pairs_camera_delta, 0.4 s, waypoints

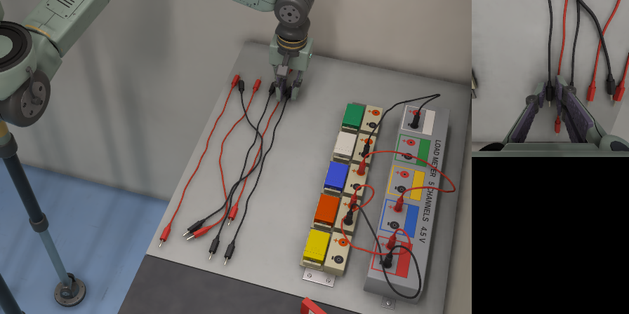R 118 -150 1506, 1 63 78, -95 -23 19, 18. Base. Camera 1084, -1 -64 -77

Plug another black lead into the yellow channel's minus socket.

position x=+2 y=+4 z=+4 rotation rx=-0.5 ry=+0.4 rz=-0.3 grip=-8 | base forward=+0 left=+0 turn_left=+0.0
